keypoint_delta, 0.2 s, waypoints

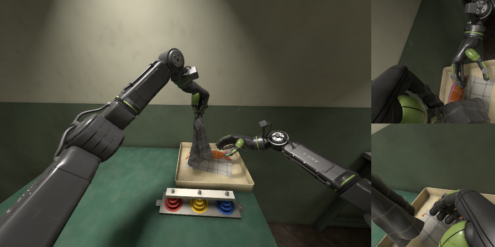R 173 364 469, -84 50 -21, -23 2 97, 61, tips 15 9 124, 21 85 125, 4 85 125, -12 86 122, -27 88 109. L 55 189 475, 1 100 3, -87 2 -49, 0, tips 15 -41 125, 22 -51 126, 8 -52 125, -12 -47 122, -27 -49 110. Base. Camera 1308, 0 44 90, 100 0 0

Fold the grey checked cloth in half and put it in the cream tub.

R499502503501495491495493498t500500500i500500500m500500500r500500500l500499500 L500497498498500503499500500t505459476i496525487m496514494r500499500l500500500 B500500500
